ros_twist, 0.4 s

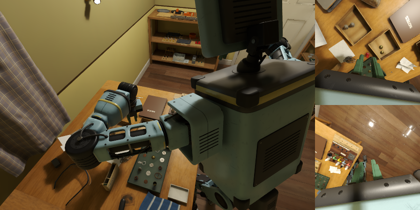R 438 -265 334, 0 0 -100, 1 -100 0, 23. L 359 370 162, 0 1 -100, -8 -100 -1, 23. Base. Camera -186 485 843, 62 -30 -72, -44 -90 0

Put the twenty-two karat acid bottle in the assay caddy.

right_twist: {linear: {x: 0.000, y: 0.000, z: 0.000}, angular: {x: 0.00, y: 0.00, z: 0.00}}
right_gripper: {position: 0.023}
left_twist: {linear: {x: -0.002, y: 0.269, z: 0.002}, angular: {x: 0.00, y: 0.00, z: 0.41}}
left_gripper: {position: 0.023}
cmd_vel: {linear: {x: 0.000, y: 0.000}, angular: {z: 0.000}}
